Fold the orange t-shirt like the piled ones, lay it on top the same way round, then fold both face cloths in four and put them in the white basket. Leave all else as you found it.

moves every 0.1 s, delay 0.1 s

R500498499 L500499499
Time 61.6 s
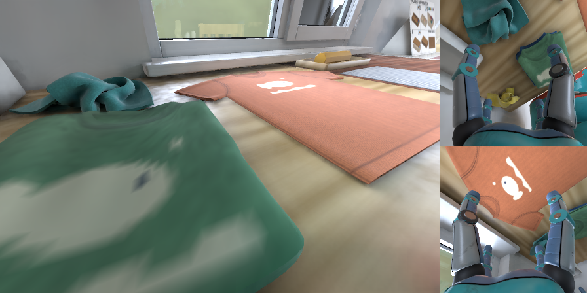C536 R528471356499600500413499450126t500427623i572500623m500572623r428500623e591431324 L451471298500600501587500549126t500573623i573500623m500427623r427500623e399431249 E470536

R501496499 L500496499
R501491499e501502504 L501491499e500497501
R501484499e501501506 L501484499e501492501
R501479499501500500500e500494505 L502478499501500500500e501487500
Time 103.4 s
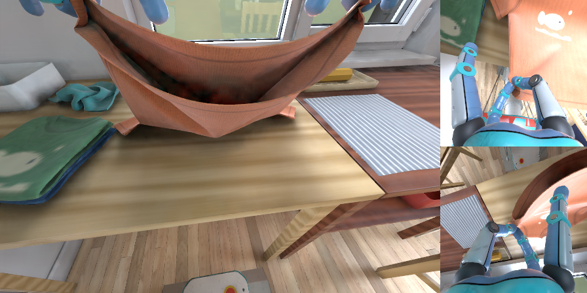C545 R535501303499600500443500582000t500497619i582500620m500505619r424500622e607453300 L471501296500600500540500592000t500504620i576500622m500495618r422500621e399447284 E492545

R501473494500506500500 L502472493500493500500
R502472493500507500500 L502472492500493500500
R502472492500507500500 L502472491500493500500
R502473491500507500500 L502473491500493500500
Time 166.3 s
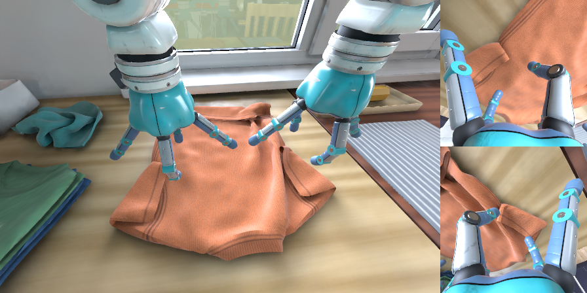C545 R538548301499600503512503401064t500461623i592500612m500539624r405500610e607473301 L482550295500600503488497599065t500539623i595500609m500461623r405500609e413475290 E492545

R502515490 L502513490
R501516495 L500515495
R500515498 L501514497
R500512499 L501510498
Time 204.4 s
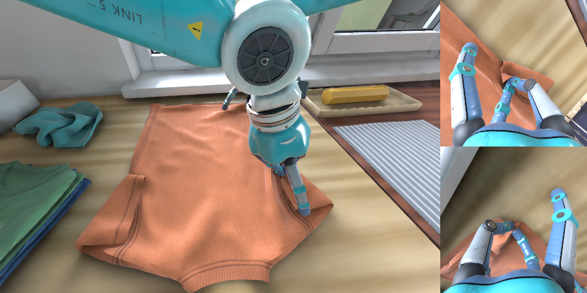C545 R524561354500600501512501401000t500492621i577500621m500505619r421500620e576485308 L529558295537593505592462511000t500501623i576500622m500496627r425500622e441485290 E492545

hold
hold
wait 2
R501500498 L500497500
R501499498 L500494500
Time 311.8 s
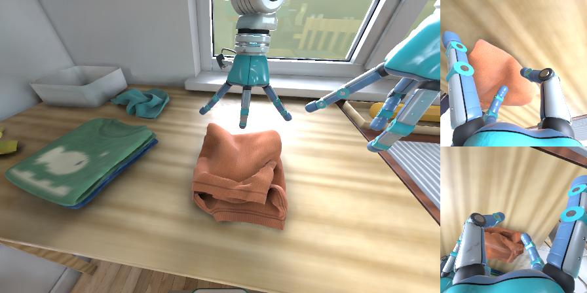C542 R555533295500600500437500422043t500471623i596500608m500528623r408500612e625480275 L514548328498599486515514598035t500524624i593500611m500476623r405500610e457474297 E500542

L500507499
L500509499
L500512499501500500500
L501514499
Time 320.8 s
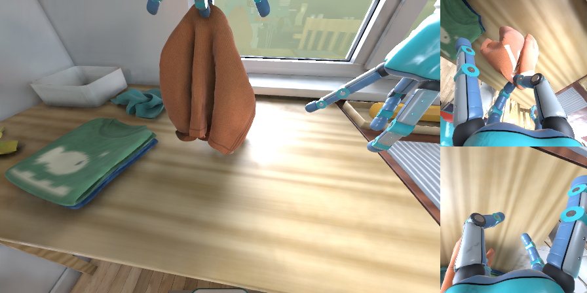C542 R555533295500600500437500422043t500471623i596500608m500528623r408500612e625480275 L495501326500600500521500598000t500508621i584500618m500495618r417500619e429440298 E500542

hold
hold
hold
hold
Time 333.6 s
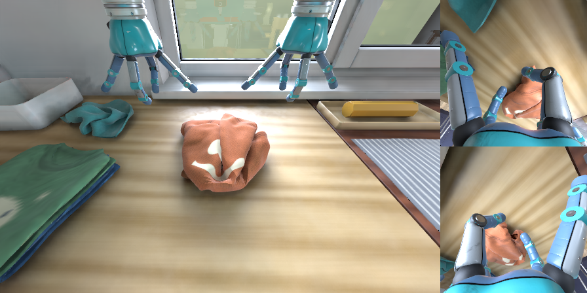C542 R537535336500600500499500400040t500473623i596500608m500527623r407500612e597481294 L464535334500600500501500600040t500526623i594500610m500473623r407500611e408452298 E500542

R492505502497507501500 L509505503497503501500
R490506503496509501500 L511507503496504501500
R489508503495510501500 L514508505495504501500
R487509504494511501500 L515509506494505501500
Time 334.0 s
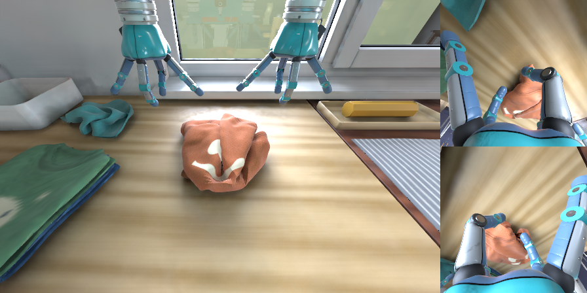C542 R534538337498600496489495401040t500473623i596500608m500527623r407500612e593483295 L467538335499600495505505600040t500526623i594500610m500473623r407500611e413456299 E500542

R486510505494513501500 L516511507494505501500
R485509505494513501500 L516511507494505500500
R486509504494512502500 L516510506495505500500
R486509504494512502500 L516509506495505501500
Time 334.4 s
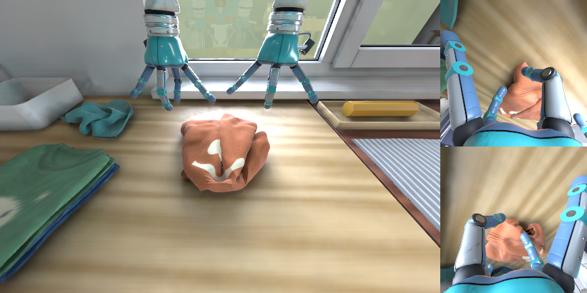C542 R528542339495599487472486405040t500473623i596500608m500527623r407500612e584486296 L474543338498599486512514598040t500526623i594500610m500473623r407500611e424464302 E500542

R488509504495511501500 L515508505495505501500
R490507504496509501500 L513508504496504501500
R492505502497507501500 L509505504497503500500
R494503501498505500500 L507503502498502500500
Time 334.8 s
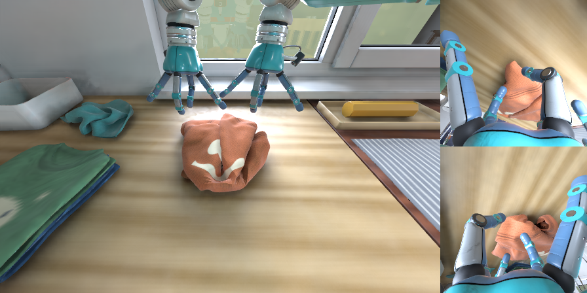C542 R523547341490597480457477412040t500473623i596500608m500527623r407500612e576488297 L480547341495598479519522596040t500526623i594500610m500473623r407500611e437471301 E500542

R496501500499503500500
L501499500
hold
hold
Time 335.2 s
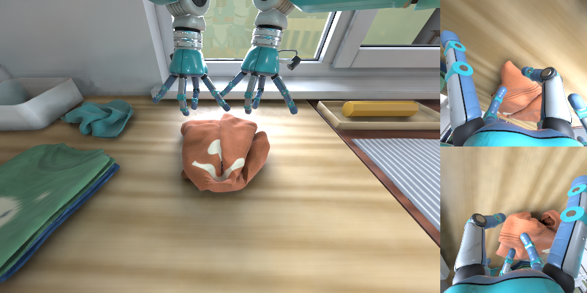C542 R521548341489597478453475415040t500473623i596500608m500527623r407500612e573489297 L482548341495597477521524595040t500526623i594500610m500473623r407500611e441474301 E500542

hold
hold
R501498500
hold
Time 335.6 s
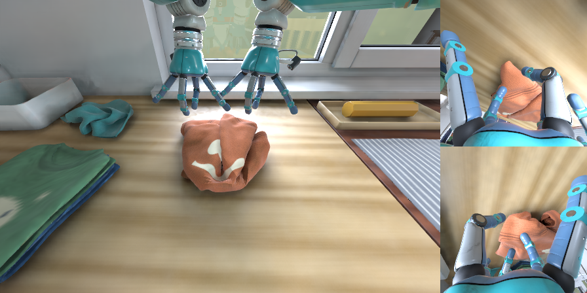C542 R521548341489597478453475415040t500473623i596500608m500527623r407500612e573489297 L482548342495597477521524595040t500526623i594500610m500473623r407500611e441474301 E500542

R500498500
hold
hold
hold
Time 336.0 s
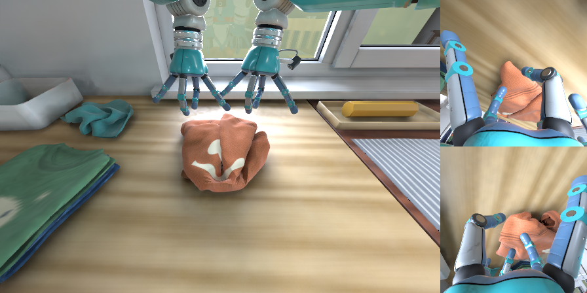C542 R521548342489597478453475415040t500473623i596500608m500527623r407500612e573489297 L482548342495597477521524595040t500526623i594500610m500473623r407500611e441474301 E500542

R499501498501500500500 L500501498
R499505497502500499500t500501500m500498500 L499504498501500500500t500499500i502500498m500502500
R499508496503500498500m500499500 L499507497503500500500i503500497m500501500
R498510496504500498500 L500509496504499499500i502500498
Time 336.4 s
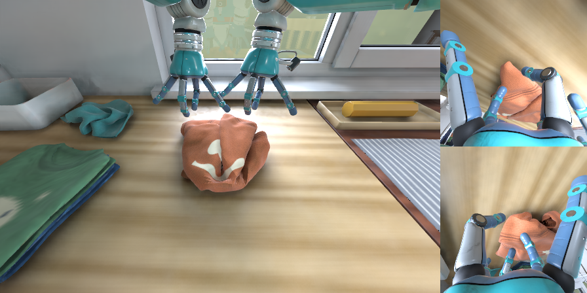C542 R521549341489597479453477415039t500473623i596500608m500526623r407500612e573490297 L482549341495597477521523595040t500526623i594500610m500474623r407500611e440474301 E500542

R497512495505500498500t500504499i499500501m500494498r497500498 L500511496505499499500t500496499i501500499m500506498r498500498
R498513495505500498500t500501500i501500500m500499500r497500497 L499512496505499499500t500499500i502500498m500501500r497500497
R498513495504500498500t500503499i499500501m500494498 L500512496505499499500t500496499i502500498m500506498r498500498
R498511495504500498500t500499500i499500500m500501500r498500498 L499510496504499499500t500501501i503500497m500499501r497500497
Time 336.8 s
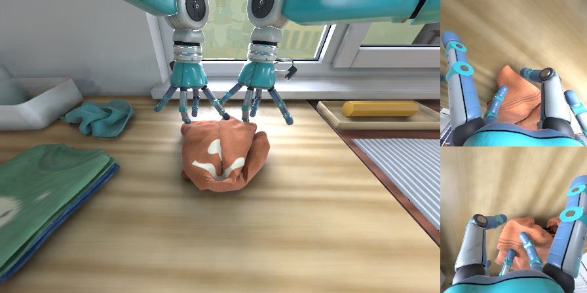C542 R520555340492599486453484413033t500476623i596500608m500523623r406500610e575492296 L482555340496599484520517597033t500524623i593500611m500477622r407500611e437475301 E500542

R497508496504499499500t500500501i500500499m500501501e501501499 L499507496503499499500t500500501
R499506497503500499500t500500501i502500498 L500504497503500499500
Ri502500498
L500500499
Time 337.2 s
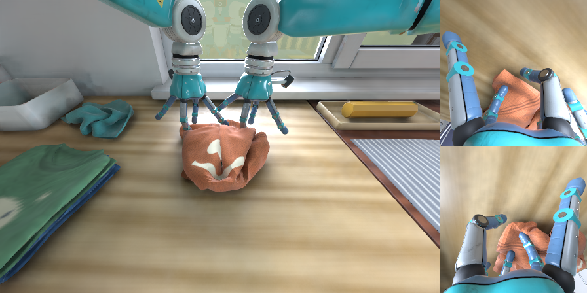C542 R519560339495599491452490413034t500476623i593500611m500523623r404500609e575494295 L482559339498599489519511598034t500524624i593500611m500477623r407500612e434475301 E500542

hold
Ri502500498
Ri502500498
R500499499i504500496
L500499499
R500500499 L500500499
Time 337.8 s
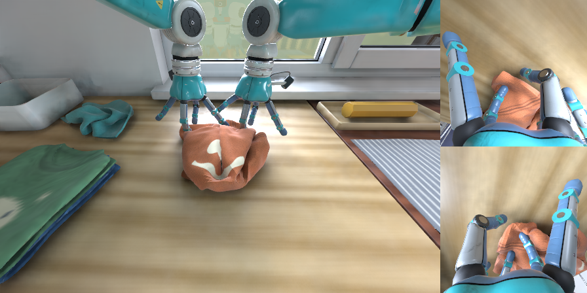C542 R519560339495599491452490413033t500476623i592500613m500523623r404500608e575494295 L482559339498599489519511598034t500523624i593500611m500477623r407500612e434475301 E500542

R500501499 L500501499
R500501499
R500500499 L500500499
R500500499m500501500 L500500499
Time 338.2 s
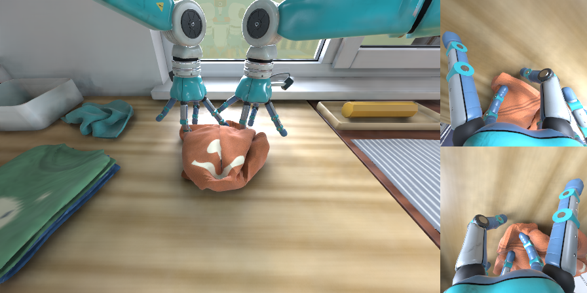C542 R519561338495599491452490413033t500476623i592500612m500523623r404500608e575494295 L482560339498599489519511598034t500523624i593500611m500477623r407500612e434476301 E500542

R500500499 L500501499
R500501499 L500501499
hold
Rm500501500 L499501499r496500496
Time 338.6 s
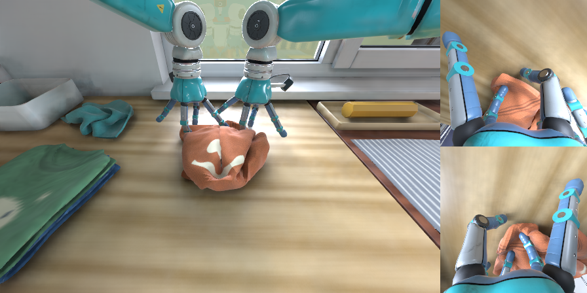C542 R519561338495599491452490413033t500477623i592500612m500524623r404500608e575495295 L482561339498599490519511598034t500523624i593500611m500477623r407500612e434476301 E500542

Lt500501499
Lr495500495
Rt500499500 Lr495500495
Lm500499500r494500494
L500500499r495500495
Lt500499500m500501500r498500498
R499500498t500505498i503500497m500493497r501500501 L500500498t500496499i503500498m500508498r499500499
Rt500512495i501500499m500484493r504500504 Lt500488495i500500499m500519492r502500502
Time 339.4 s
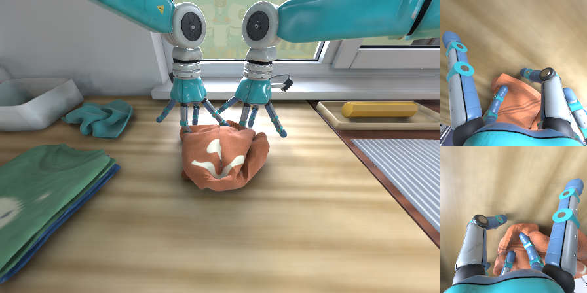C542 R519561338495600491452490413034t500476623i592500612m500524623r404500608e575495295 L482561339498599490519511598034t500524622i593500611m500477623r405500610e434477301 E500542

R499499498t500520490i499500501m500472485r505500504 L499500498t500480489i498500502m500530482r503500503
R499498498t500519489i497500502m500473483r505500504 L499499498t500479488i495500504m500529480r506500504
Rt500517489i496500503m500477483r505500504 L499499497t500481488i495500504m500524480r506500505
R500499498t500492506i506500495m500509507r496500496 Li494500505m500521484
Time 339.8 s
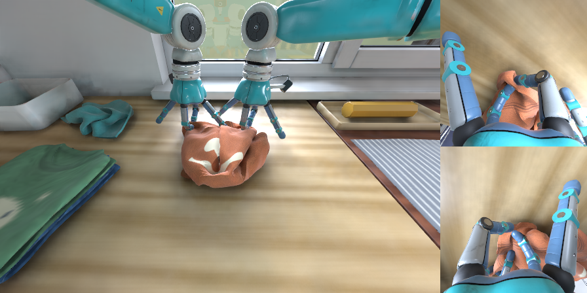C542 R519562338495599491452490413000t500492616i590500614m500504614r409500613e575495295 L482561338498599489519511598001t500510616i592500612m500496614r408500612e434476301 E500542

R500500498t500502501i504500497m500495500r498500499 L500500498i496500503m500523482r506500504
R499500498t500514492i501500499m500481488r503500502 L500500497t500481487m500524480
R499500498t500520487i496500503m500475480 Lt500481487m500524481
R499500497t500517490i495500504m500479485r505500504 L499500497t500481489m500522484r506500504
